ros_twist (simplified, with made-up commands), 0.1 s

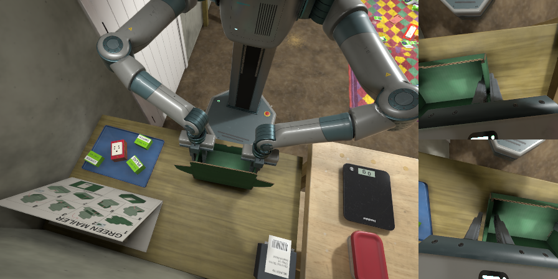R 626 -68 35, 14 2 -99, -14 99 0, 34. L 600 166 21, 13 2 -99, -12 99 1, 8. Base. Camera 897 99 896, -39 -16 -91, -32 95 -3

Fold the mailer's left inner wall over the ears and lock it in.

right_twist: {linear: {x: -0.020, y: 0.002, z: 0.168}, angular: {x: 0.00, y: 0.00, z: 0.00}}
right_gripper: {position: 0.034}
left_twist: {linear: {x: 0.000, y: 0.000, z: 0.000}, angular: {x: 0.00, y: 0.00, z: 0.00}}
left_gripper: {position: 0.006}
cmd_vel: {linear: {x: 0.000, y: 0.000}, angular: {z: 0.00}}
